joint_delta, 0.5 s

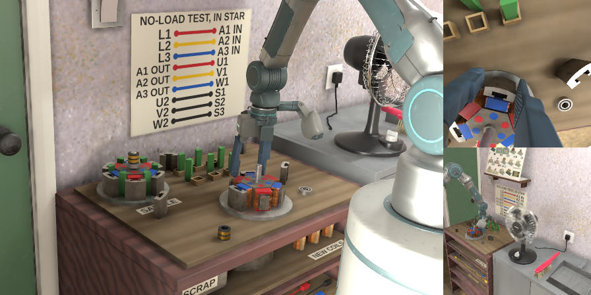R joints 23 47 105 0 28 -163, 528 -210 61, 0 0 -100, -64 -77 0, 54. Torso joints 304. Camera -204 929 604, 56 -75 -34, -79 -61 6

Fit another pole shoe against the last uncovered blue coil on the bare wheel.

R476452483474531551500
